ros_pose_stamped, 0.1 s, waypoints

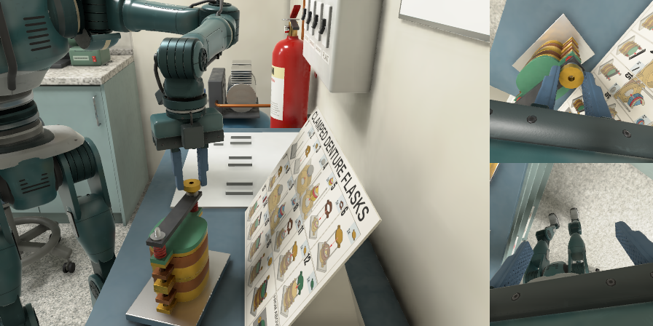R 377 -176 1226, 0 0 -100, 0 -100 0, 110. L 517 167 1026, 1 0 -100, 33 94 0, 30. Base. Camera 1038 -150 1347, -69 58 -43, 65 76 0
right_pose: {position: {x: 0.3770, y: -0.1756, z: 1.2256}, orientation: {x: -1.000, y: 0.000, z: 0.000, w: 0.000}}
right_gripper: {position: 0.1100}
left_pose: {position: {x: 0.5172, y: 0.1669, z: 1.0265}, orientation: {x: 0.167, y: 0.986, z: 0.000, w: 0.004}}
left_gripper: {position: 0.0302}
base: {forward: 0.0000, left: 0.0000, turn_left: 0.000}

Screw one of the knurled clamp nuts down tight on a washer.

right_pose: {position: {x: 0.3776, y: -0.1759, z: 1.2246}, orientation: {x: -1.000, y: 0.000, z: 0.000, w: 0.000}}
left_pose: {position: {x: 0.5172, y: 0.1667, z: 1.0235}, orientation: {x: 0.311, y: 0.951, z: 0.004, w: 0.003}}
left_gripper: {position: 0.0009}
base: {forward: 0.0000, left: 0.0000, turn_left: 0.001}
